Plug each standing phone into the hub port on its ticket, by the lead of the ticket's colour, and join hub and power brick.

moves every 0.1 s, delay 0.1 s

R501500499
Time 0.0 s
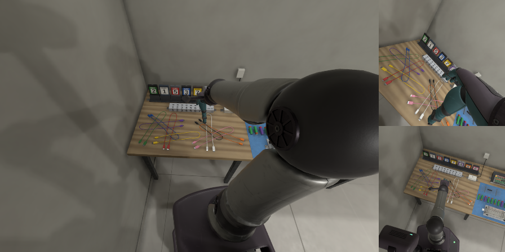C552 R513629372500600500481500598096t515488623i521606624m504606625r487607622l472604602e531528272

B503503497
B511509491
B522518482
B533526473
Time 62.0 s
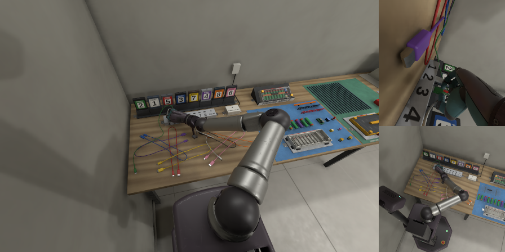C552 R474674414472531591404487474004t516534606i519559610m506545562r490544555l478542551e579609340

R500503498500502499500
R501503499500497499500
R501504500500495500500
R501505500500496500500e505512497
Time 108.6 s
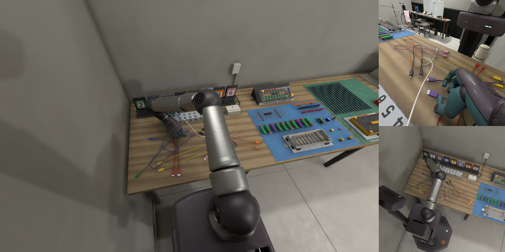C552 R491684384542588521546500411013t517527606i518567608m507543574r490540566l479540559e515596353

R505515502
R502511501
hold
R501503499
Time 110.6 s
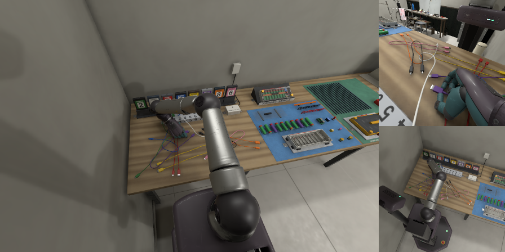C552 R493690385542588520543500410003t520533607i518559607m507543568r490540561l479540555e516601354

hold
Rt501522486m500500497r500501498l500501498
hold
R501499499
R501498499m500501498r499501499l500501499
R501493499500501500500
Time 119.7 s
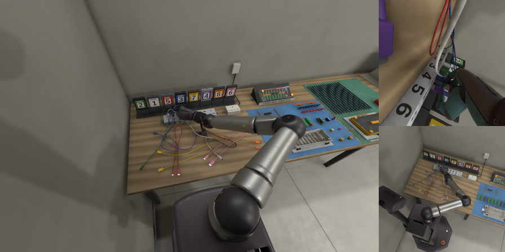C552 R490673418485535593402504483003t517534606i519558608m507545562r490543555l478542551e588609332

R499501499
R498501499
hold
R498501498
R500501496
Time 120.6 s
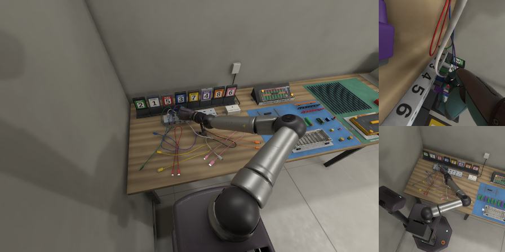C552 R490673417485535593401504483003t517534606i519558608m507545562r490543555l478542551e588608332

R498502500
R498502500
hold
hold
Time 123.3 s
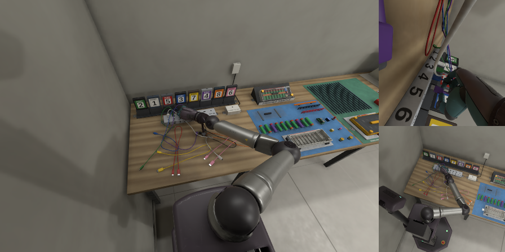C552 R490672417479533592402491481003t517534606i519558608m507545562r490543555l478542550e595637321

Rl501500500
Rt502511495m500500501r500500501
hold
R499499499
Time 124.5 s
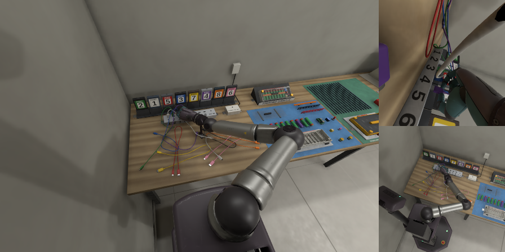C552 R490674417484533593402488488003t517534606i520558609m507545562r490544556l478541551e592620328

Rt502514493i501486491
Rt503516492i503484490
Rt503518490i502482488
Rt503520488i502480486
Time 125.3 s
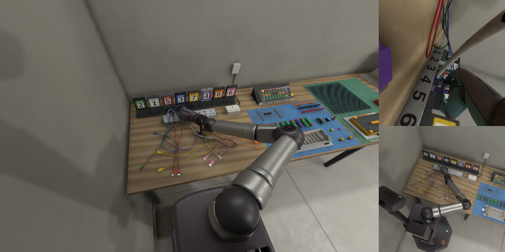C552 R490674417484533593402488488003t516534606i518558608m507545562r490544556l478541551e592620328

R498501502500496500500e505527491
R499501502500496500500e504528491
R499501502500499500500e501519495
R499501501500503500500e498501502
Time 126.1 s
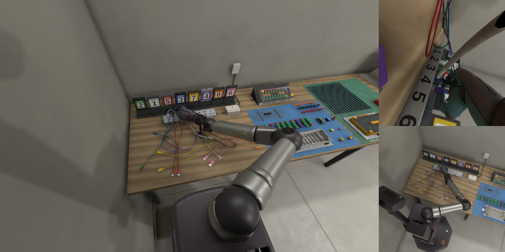C552 R490674418486534593401487489003t515534606i518558608m507545562r490544556l478541551e592623328

R503502497500498500500
hold
R502502498500498499500
hold
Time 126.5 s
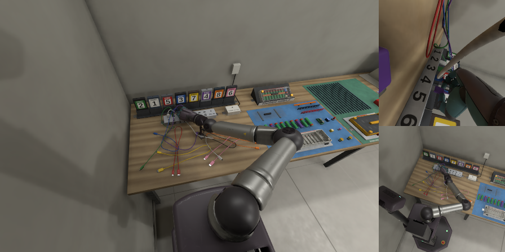C552 R490675416484533593402487488002t516534606i518558608m507545562r490544556l478541551e593623328

hold
hold
hold
R501503499
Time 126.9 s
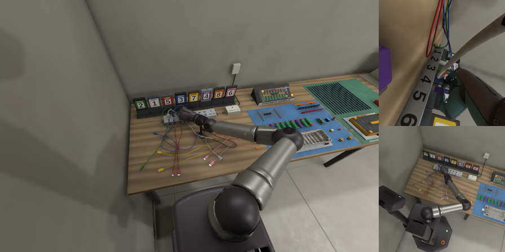C552 R490675416484534593402487487002t516534606i518558608m507545562r490544556l478541551e593623328

R501504499
R501505499
hold
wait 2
R501501499
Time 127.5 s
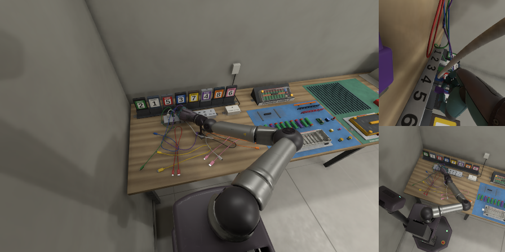C552 R490676416484533593402487487002t515535606i518558608m507545562r490544556l478541551e593624328

R501497498
R502494498499499499500
R502492498499499499500
R501492498t504521488i505479486
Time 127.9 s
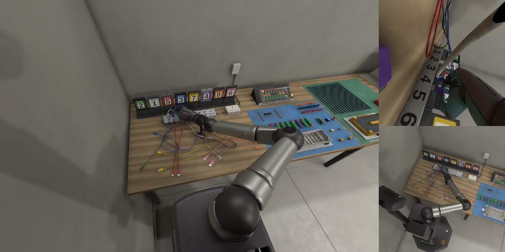C552 R491674417485535593401488488003t516534606i518558608m507545562r490544556l478541551e593621327

Rt504516491i504483489m500500499r500500499l500501499
Rt503512494i503487493
Rt502511495i502488494
Rl501500500
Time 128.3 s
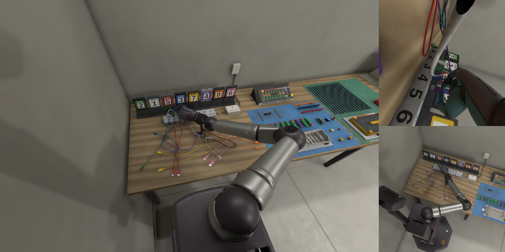C552 R491674416483535592402488487003t517534606i518558609m507545562r490544555l477542550e594621327

Rm500500501
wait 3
R499500499
hold
hold
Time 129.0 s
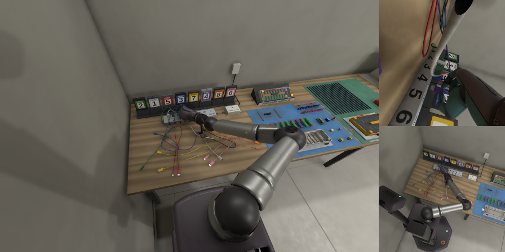C552 R491674416483535592402488487004t516533607i518558609m507545562r490544555l478542550e594621327

hold
hold
Re498491503
Re494482508
Re489473511
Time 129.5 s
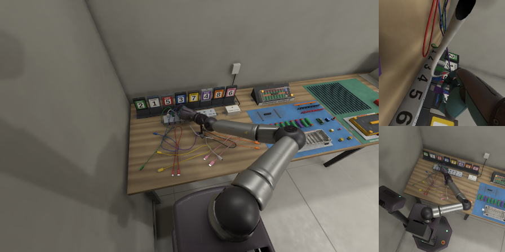C552 R491674416483535592402488487004t516533607i518558609m507545562r490544555l478542550e594620328

Re487467512
R499499499500498500500e491475508
R499499499500496500500
R500500499501492500500e500501500
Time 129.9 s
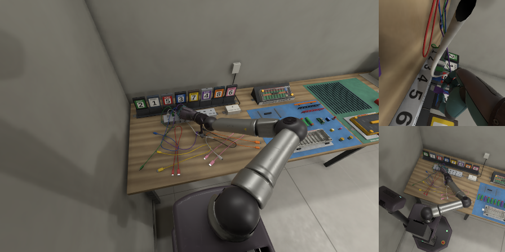C552 R490671417483535592402488487004t516533607i518558609m507545562r490544555l478542550e589609331

R501501500502488499500
R501501500502486499500
R500502499501487498500
R499501498500490499500
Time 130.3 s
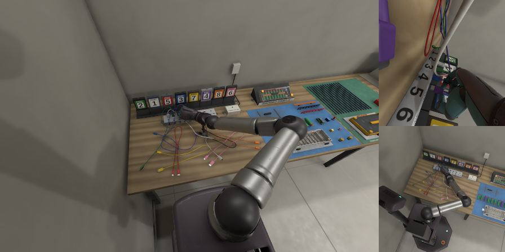C552 R490672417475533591403489477004t516533607i518558609m507545562r490544555l478542550e589608331

hold
hold
hold
hold
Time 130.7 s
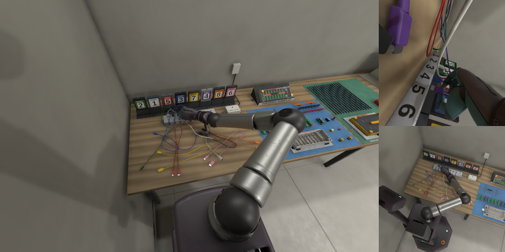C552 R490673417467534588405490469004t516533607i518558609m507545562r490544555l478542550e585602334

hold
R500501499501500499500
R500503499
R500504499
R500504499501500500500
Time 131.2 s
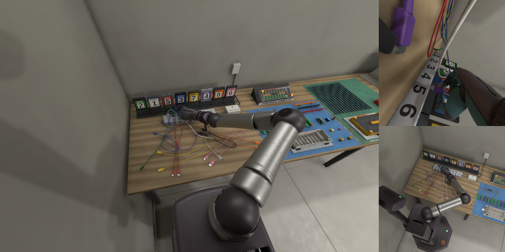C552 R490673417467533589405490469004t516533607i518558609m507545562r490544555l478542550e585602334

R500503499
hold
Rt502514493i503485491r500500501l500500501
Rt502516491i503483489
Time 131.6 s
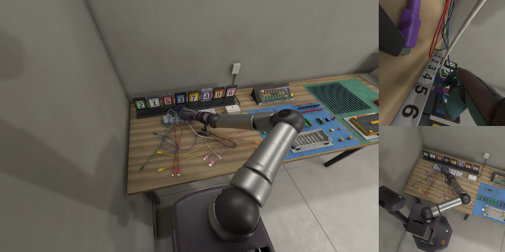C552 R490674417467532589406490469003t515534606i518558609m507545562r490544555l478542550e585604334

Rt503518490i504482488
Rt504520488i504480486
Rt505521487i504478485
Rt505522486i505477484
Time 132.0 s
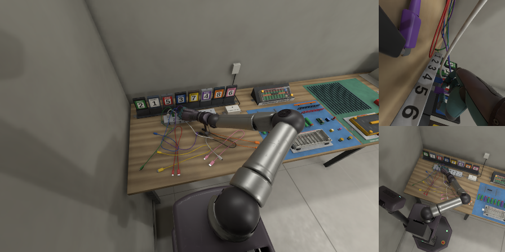C552 R490674417467533589406490469003t515534606i518558608m507545562r490544556l478542551e585604334

R500501500500499499500
R500501501500497499500
R499501502500496499500
R499501502
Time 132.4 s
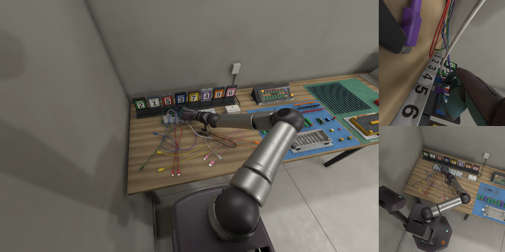C552 R490674417466533588406491467002t515535605i519558608m507545562r490544556l478542551e585603335

R499501501500501500500
R500501501500506500500
R501501500501508500500
R502501498
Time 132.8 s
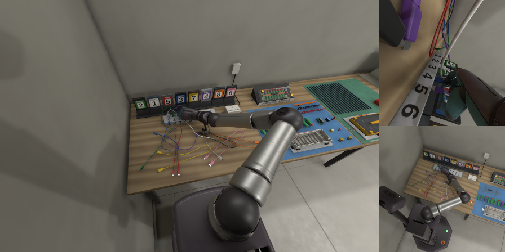C552 R489674418467533589406491468002t515535605i519558609m507545562r490544556l478542551e584602335

R503501497501502500500
R504501497500498500500
hold
hold
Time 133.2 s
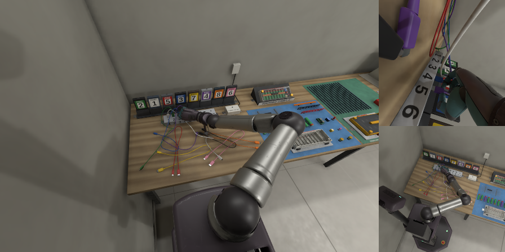C552 R490674417469532589405491470002t515535605i519558609m507545562r490544556l478542551e586605334

hold
hold
hold
R500502499
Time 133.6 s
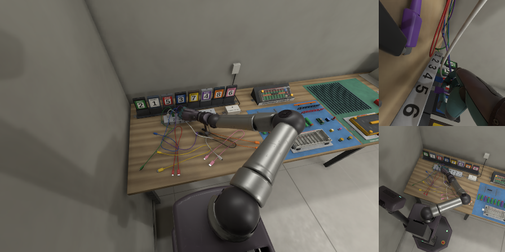C552 R490674417468532589405491470002t515535605i519558609m507545562r490544556l478542551e586604334

R499502500
hold
R499501499e502504499
R501501497
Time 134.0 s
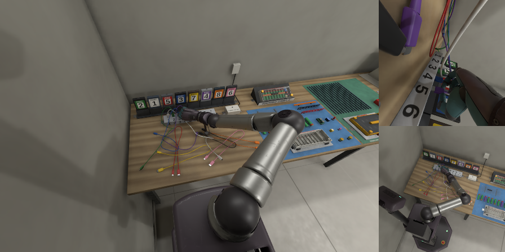C552 R490674417468532589405491469002t514535605i519558609m507545562r490544556l478542551e586604334

R503501496
hold
R501502498
R499502500
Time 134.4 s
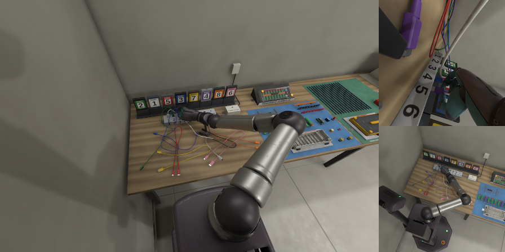C552 R490674417468532589405491469002t514535605i519558609m507545562r490544556l478542551e587605333

R498502501
Rt507521487i505477483
hold
hold
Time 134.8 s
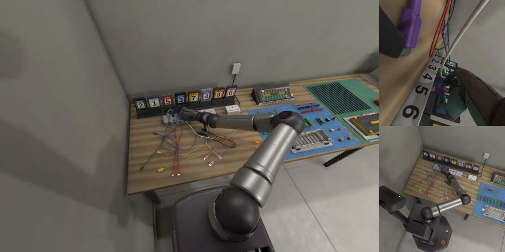C552 R490674417468532589405491470002t514535605i518558609m507545562r490544556l478542551e586605334

hold
R500503499
hold
R500504499
hold
R500505499
hold
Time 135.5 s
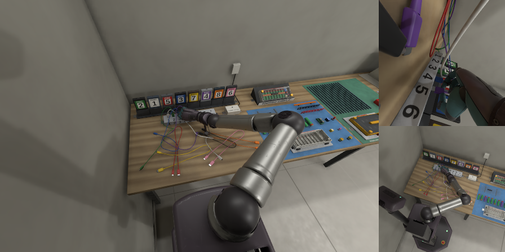C552 R490674417468532589405491469002t514535605i518558609m507545562r490544556l478542551e586605334

hold
R500502499
R500500499
R500497499500500500500
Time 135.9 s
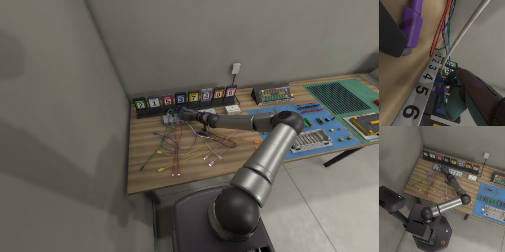C552 R490674417468532589405491469002t514535605i518558609m507545562r490544556l478542551e586605334

R499494499500499501500
R499494500500499503500
R498494500500499504500t506520489i505479485
Rt504516492i504482488m500500499r500500499l501500499
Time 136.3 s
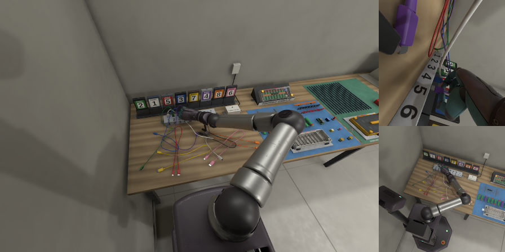C552 R489673417467532589406490469002t516535605i518558609m507545562r490544556l478542551e586604334

Rt503511495i503486491r500500498
Rt502510496i503487493r500500499
hold
Ri501487492m500500501l500500501
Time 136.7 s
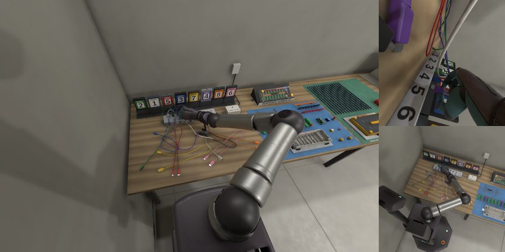C552 R489673417466532589406487468003t518533606i520558609m507545562r490543555l478542550e586604334

hold
hold
R499500499501500502500
R499500500502501504500
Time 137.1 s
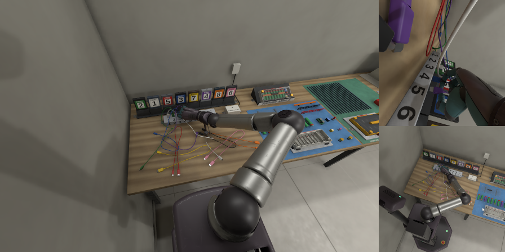C552 R489673417466532589406487468003t517533607i523557609m507545562r490544555l478542551e586604334

R499501500502501505500
R500502500502501505500
R500503500t504511495
hold
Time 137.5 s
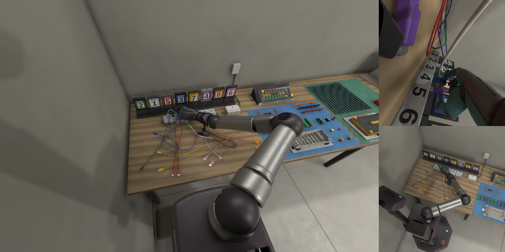C552 R489673417465528589406483469003t517533607i523557609m507545562r490544555l478542551e587609333

Rt504513494i498486491r500500501
R499502499t504515492i499484489
Rt504517491i500482488
Rt504515492i502485491
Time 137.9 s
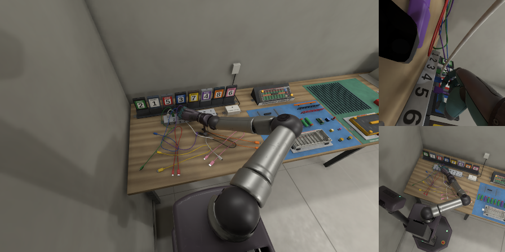C552 R489674418465527590407483469003t518533607i518558608m507545562r490543556l478542551e587610334

Rt503513494i503488493r500500499
Rt503515492i502485491
Rt503517490i500483488
Rt502519489i497483489
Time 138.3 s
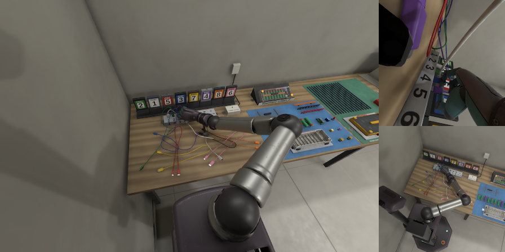C552 R489673417465527590407482469003t518533607i525557608m507546562r490543556l478542551e587610334

Rt503521487i502480486
Rt503523486i504478485
hold
R500499500t504518490i504482489m500500499l500500499
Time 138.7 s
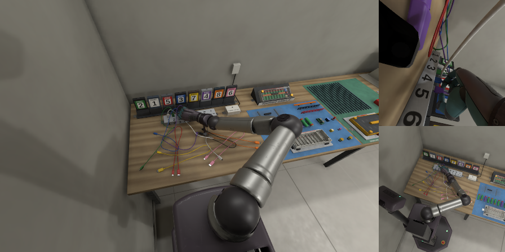C552 R489674417465528590407483469003t516534606i519558608m507545562r490543555l478542551e587610333

R501499501t504514493i503486492m500500498r499501498
R502499501t503511495i502488494m500500499r500501499
R503500499
R504500497m500500501r500500501l501500501
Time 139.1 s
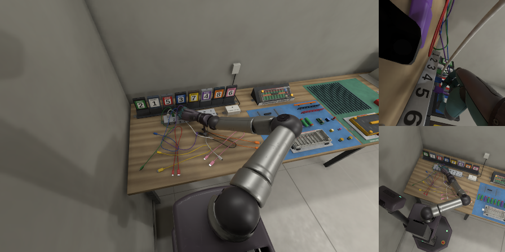C552 R489674418465527590407483469003t517533607i518558609m507546561r490544554l477542550e587610334

R505500496
R505500495
R503500497
hold
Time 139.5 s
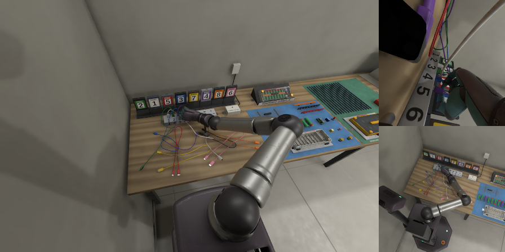C552 R490674417465527590407483469004t517533607i518558609m507546562r490544555l478542551e587609333

R500500500
R499500501t502514492i503486491r500499500
R499500501t503516491i504484490
Rt503519489i504482488
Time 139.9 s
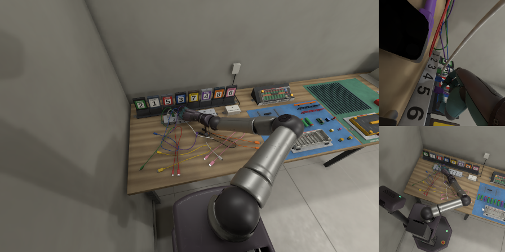C552 R491674417465527590407483469004t516533607i518558609m507546562r490544556l478542551e587609333

Rt502514493i503486492r500500499
Rt502511494i503488493
hold
Rt502512494i501486492
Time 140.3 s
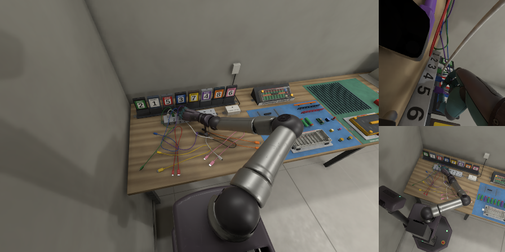C552 R490674417465527590407482469003t516533606i520558609m507546562r490543555l478542551e587609333

Rt502515492i496485490r500500501
R502500500500500500500t504517491i499482488
Rt504515492i503484490
Rt504511495i502488493r500501499
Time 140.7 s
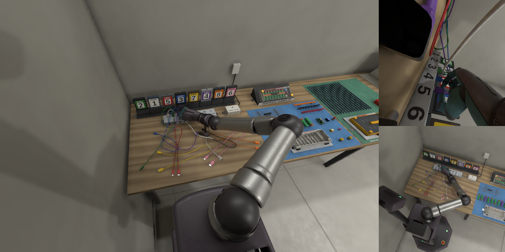C552 R490674418465527590407482469003t515534606i519558609m507546562r490543556l478542551e587609333

hold
R499499499500499499500t503511495
R499500499501496498500t503512494i500486492
R499501499501493497500t503514492i500484490r499499500
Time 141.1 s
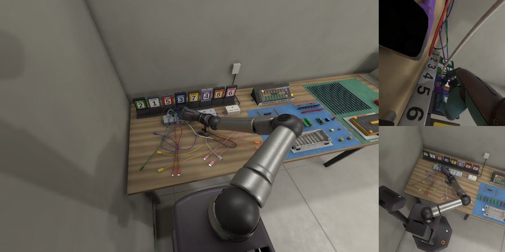C552 R490674417465528589407482468003t516534606i522558609m507546562r490544555l478542551e586608334

R498501498502490497500t503514493
R497500497502492497500t503511495i503488493
R497500497501498497500
R498500498500506498500
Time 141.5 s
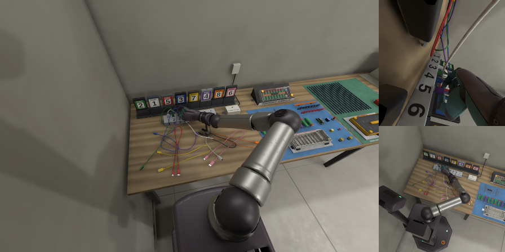C552 R490674417458527587409486461003t515534606i519558609m507546562r489543555l478542551e583605336

R499501499500512499500t503513493i499486491
R500501499500515500500t504515492i499484490
R500501499500515500500t504517490i500482488
R499500499500511500500t505519489i504480487e519549481
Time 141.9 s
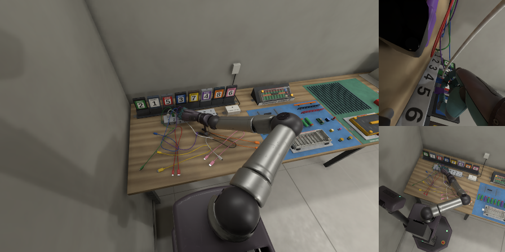C552 R490675417467527590406487469003t515534606i519558609m507546562r489543555l478542551e587610333

R500499499500504500500t506521487i505478485
R500500499500496500500t506522486i505478484e499497501
R500500500500492500500e491477510
R500500499500491499500
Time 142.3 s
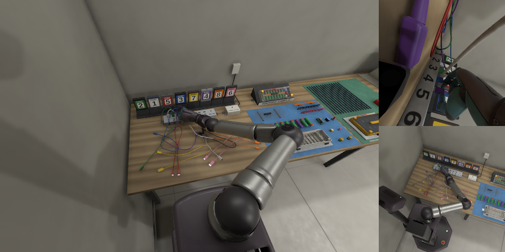C552 R490675418473528592404487476002t515534606i518558608m507546562r489543555l478542551e591619329

Rt505520488i504479486
Rt505520489
Rt505518491i504481488
Rt505518490
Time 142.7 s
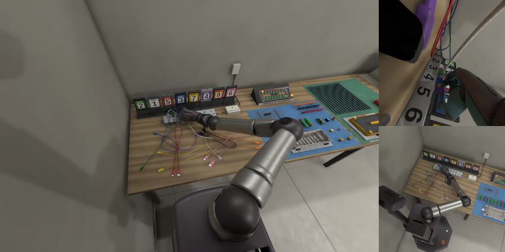C552 R489676416466528590406488468002t514535606i519558609m507546562r489543555l478542551e589613332

Rt506520488i504479485
Rt506522486i505477483
R500499499500500501500i505477484
R500497499t506522487
